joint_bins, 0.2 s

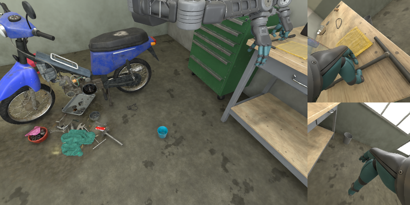R joints 91 18 -91 80 -121 97 -71, 632 -68 983, 0 10 -100, 67 -74 -7, 96, tips 15 -12 123, 21 106 124, 4 106 125, -13 107 122. L joints 62 38 -38 53 62 -75 -29, 699 413 917, -11 12 -99, -87 46 16, 11, tips 17 -29 106, 17 -66 108, 6 -43 74, -10 -40 66. Torso joints 306. Base. Camera 626 -931 1370, -41 57 -72, 81 58 0

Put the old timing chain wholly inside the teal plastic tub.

128 128 128 129 128 128 128 255 128 128 128 128 128 128 128 128 128 128 128 128 122 139 135 159 130 122 148 28 128 128 128 128 128 128 128 128 128 128 128 128 128 128 128 128
